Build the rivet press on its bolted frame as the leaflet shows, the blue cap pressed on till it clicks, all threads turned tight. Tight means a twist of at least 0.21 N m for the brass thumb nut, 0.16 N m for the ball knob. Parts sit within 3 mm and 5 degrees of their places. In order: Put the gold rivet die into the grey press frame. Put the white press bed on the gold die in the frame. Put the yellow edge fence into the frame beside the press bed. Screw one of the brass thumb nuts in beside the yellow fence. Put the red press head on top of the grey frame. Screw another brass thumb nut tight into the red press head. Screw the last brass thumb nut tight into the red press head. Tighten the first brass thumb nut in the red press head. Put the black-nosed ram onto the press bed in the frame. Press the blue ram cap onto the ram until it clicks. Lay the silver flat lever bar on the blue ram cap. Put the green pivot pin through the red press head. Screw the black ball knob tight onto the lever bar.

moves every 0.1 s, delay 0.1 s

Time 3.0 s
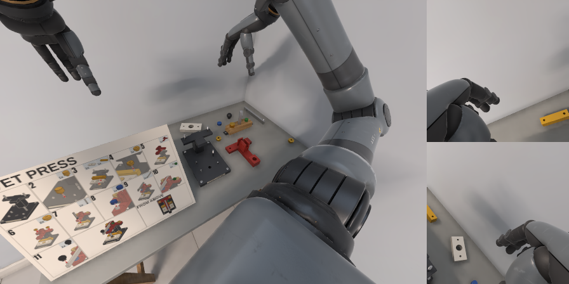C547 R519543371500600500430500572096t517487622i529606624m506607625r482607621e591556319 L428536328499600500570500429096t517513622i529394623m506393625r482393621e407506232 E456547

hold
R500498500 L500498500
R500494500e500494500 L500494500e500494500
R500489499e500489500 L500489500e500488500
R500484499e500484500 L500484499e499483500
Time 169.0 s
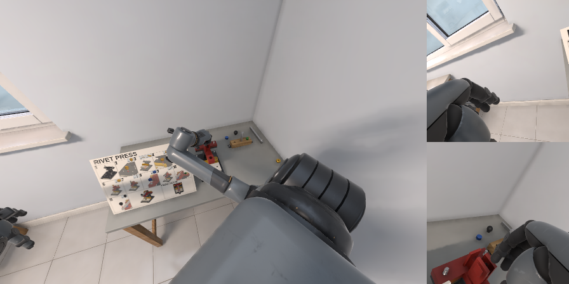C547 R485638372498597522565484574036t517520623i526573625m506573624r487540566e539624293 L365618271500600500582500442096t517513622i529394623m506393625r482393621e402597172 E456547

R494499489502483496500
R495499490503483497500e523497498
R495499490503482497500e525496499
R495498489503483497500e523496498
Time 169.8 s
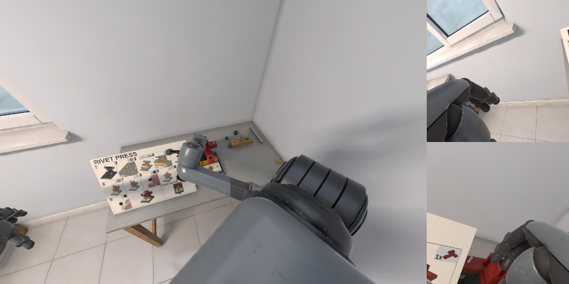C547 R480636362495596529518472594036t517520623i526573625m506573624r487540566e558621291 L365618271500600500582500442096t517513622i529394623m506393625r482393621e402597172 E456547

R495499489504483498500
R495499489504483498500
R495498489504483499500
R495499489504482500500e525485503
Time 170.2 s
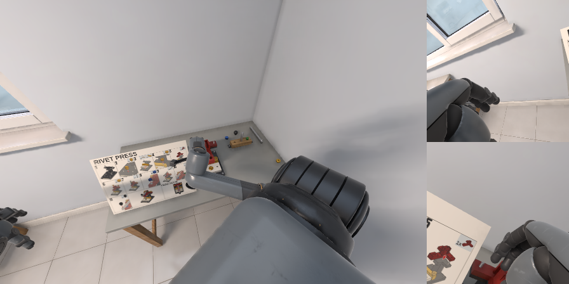C547 R477635358490594533492466594036t517520623i526573625m506573624r487540566e568617290 L365618271500600500582500442096t517513622i529394623m506393625r482393621e402597172 E456547

R495499488504482500500e525484504
R495498488504483500500e522484503
R494498488504483500500
R494499487505483500500
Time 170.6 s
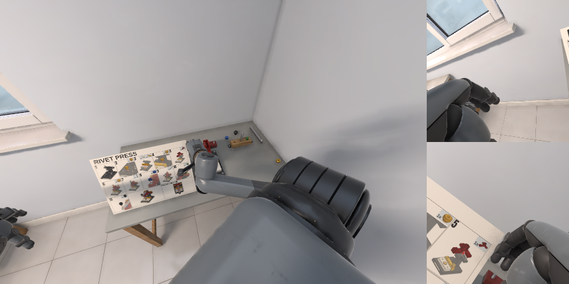C547 R475634352481592535468460586036t517520623i526573625m506573624r487540566e578611291 L365618271500600500582500442096t517513622i529394623m506393625r482393621e402597172 E456547

R493500486505483501500
R493501486504483501500
R493505486504483501500
R494509488503485501500
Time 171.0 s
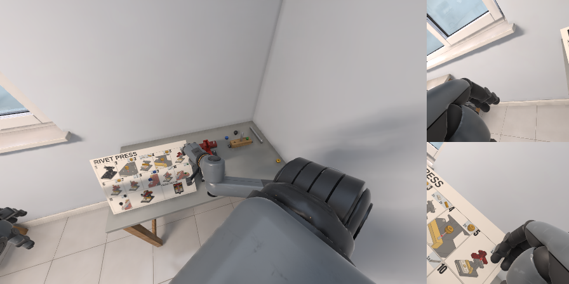C547 R471634346472589536447455572036t517520623i526573625m506573624r487540566e585605292 L365618271500600500582500442096t517513622i529394623m506393625r482393621e402597172 E456547

R497508493502491501500
hold
hold
hold
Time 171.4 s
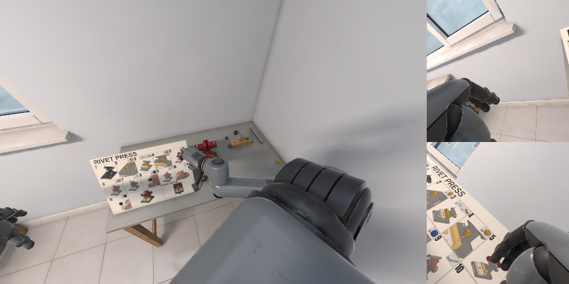C547 R469637343466587534438451562036t517520623i526573625m506573624r487540566e588602291 L365618271500600500582500442096t517513622i529394623m506393625r482393621e402597172 E456547

B500500499
B500500493
B500500483
B500500469
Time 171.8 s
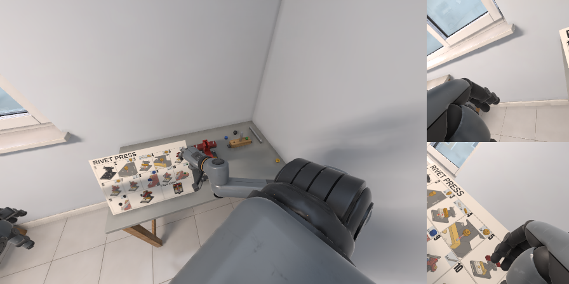C547 R470637343466587534438451562036t517520623i526573625m506573624r487540566e588602292 L365618271500600500582500442096t517513622i529394623m506393625r482393621e402597171 E456547

R501500500 L501500501 B500500457
R502500501 L501500502 B500500447
R502500501 B500500439
L501499501 B500500432
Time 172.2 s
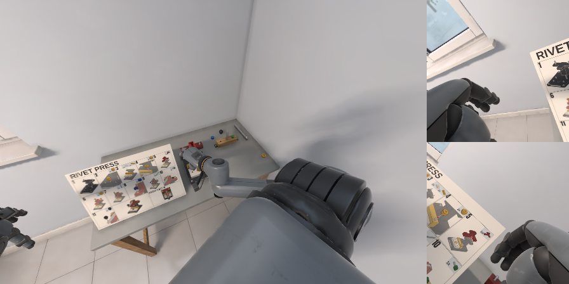C547 R470637343466587534438451562036t517520623i526573625m506573624r487540566e586602293 L365618271500600500582500442096t517513622i529394623m506393625r482393621e403597169 E456547

B500500427
B500500423
R501500500 B500500422
B501500423
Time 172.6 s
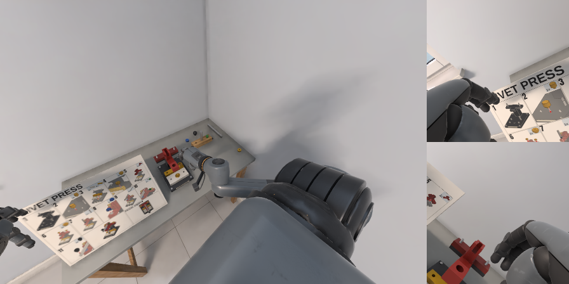C547 R470637343466587534438452562036t517520623i526573625m506573624r487540566e586602294 L365618272500600500582500442096t517513622i529394623m506393625r482393621e403597169 E456547

B501500426
B500500430
B500500438
B500500447
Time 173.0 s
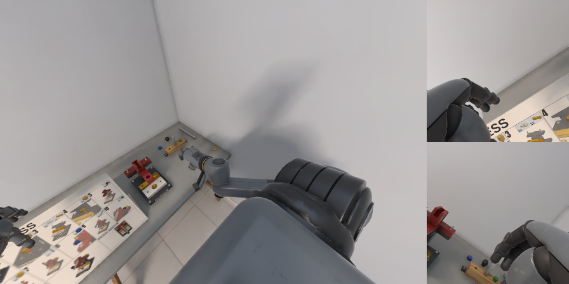C547 R470637343466587534438452562036t517520623i526573625m506573624r487540566e587602293 L365618271500600500582500442096t517513622i529394623m506393625r482393621e403597169 E456547

L500500499 B500500458
R499500499 B500500468
R498500499 B501500480
L499500498
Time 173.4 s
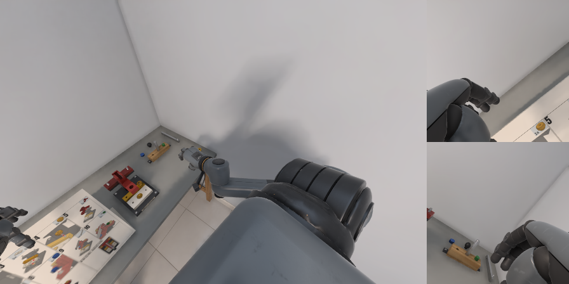C547 R470637343466587534438451562036t517520623i526573625m506573624r487540566e587602292 L365618271500600500582500442096t517513622i529394623m506393625r482393621e402597171 E456547

B510500500
B524500502
R497501502 B539500500
B547500499
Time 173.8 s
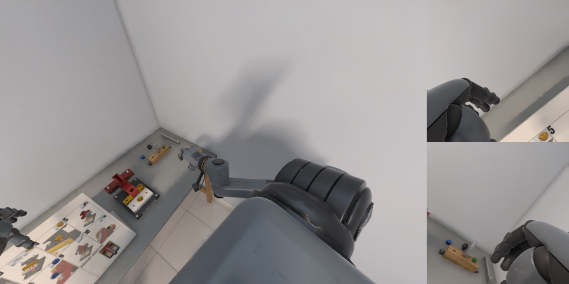C547 R469636344465587535439451562036t517520623i526573625m506573624r487540566e588602292 L364617272500600501582501442096t517513622i529394623m506393625r482393621e401597172 E456547

L495504505 B549500498
B541500499
R503498497500500500500 B527500499
B511500498
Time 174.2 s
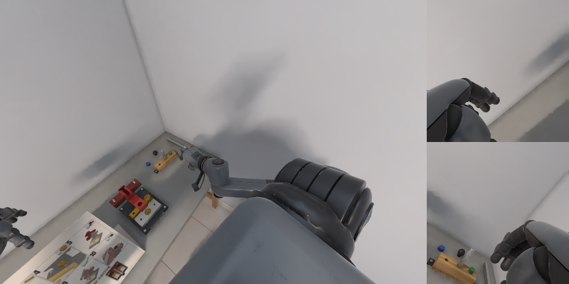C548 R470638342466588534438452562036t517520623i526573625m506573624r487540566e591602288 L365619270501600499582499442096t517513622i529394623m506393625r482393621e405597169 E456547

B501500491
B498500480
L501499501 B499500466
R499502503 B500500454
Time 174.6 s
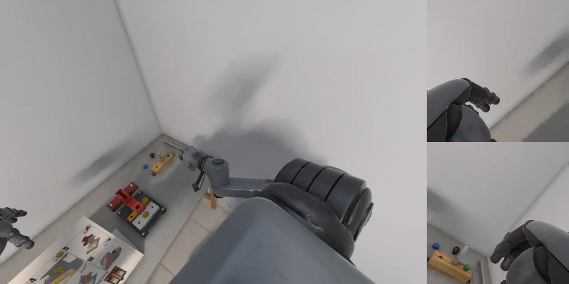C547 R469637343466587534438451562036t517520623i526573625m506573624r487540566e586602294 L364618271500600501582500442096t517513622i529394623m506393625r482393621e402597172 E456547

L499502504 B501500443
R501500501 B501500435
B500500428
B500500424
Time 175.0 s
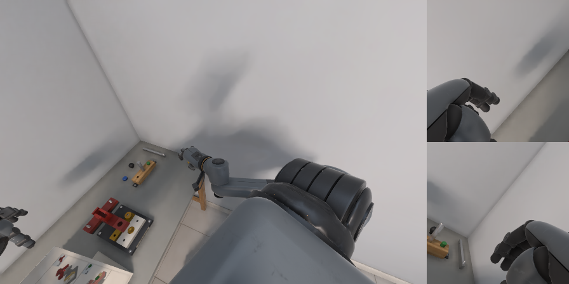C547 R470637343466588534438452562036t517520623i526573625m506573624r487540566e586602293 L365619271501600500582500442096t517513622i529394623m506393625r482393621e403597169 E456547

L501499500 B500500424
B500500427
B500500433
B500500441
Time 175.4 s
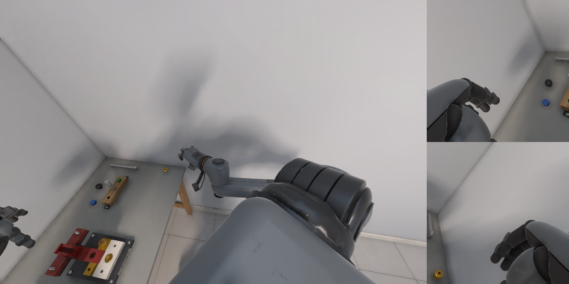C547 R470637343466588534438452562036t517520623i526573625m506573624r487540566e586602293 L365618272500600500582500442096t517513622i529394623m506393625r482393621e403597169 E456547

B500500450
B500500461
L499500499 B500500475
L499500498 B500500489
